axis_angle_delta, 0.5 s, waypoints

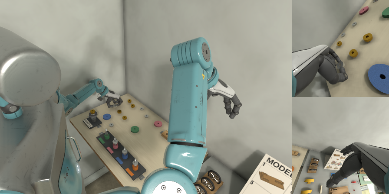R 553 -30 1295, 0 0 -100, 100 0 0, 96, tips 15 -12 123, 21 106 124, 4 106 125. L 315 664 811, 0 0 -100, -98 -22 0, 10, tips 18 -28 106, 18 -64 108, 6 -44 72. Base. Camera 261 -416 1670, 19 79 -59, 98 -22 3

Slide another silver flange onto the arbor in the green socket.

right position: 0.0 0.0 0.0
left position: -2.8 -10.7 4.1; rotation: -0.01 -0.01 -1.00 6.0; gripper: 0.0; thumb: 0.0 -0.5 -0.2; index: 0.1 0.6 -0.2; middle: 0.0 0.0 -0.5
base: 0.0 0.0 0.0
